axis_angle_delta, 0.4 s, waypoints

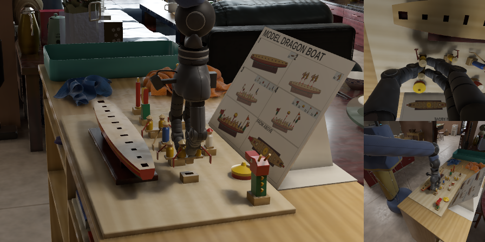R 759 -368 90, 2 5 -100, 36 93 5, 2, tips 0 -13 176, 15 12 178, -15 11 177. Camera 41 -1227 525, 60 73 -32, 78 -62 2

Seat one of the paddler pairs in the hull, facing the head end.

position: -0.2 3.4 4.4; rotation: -0.05 -0.02 1.00 21.6; gripper: 0.0; thumb: 0.0 1.2 -0.6; index: 0.0 -1.0 -0.4; middle: 0.0 -0.9 -0.4
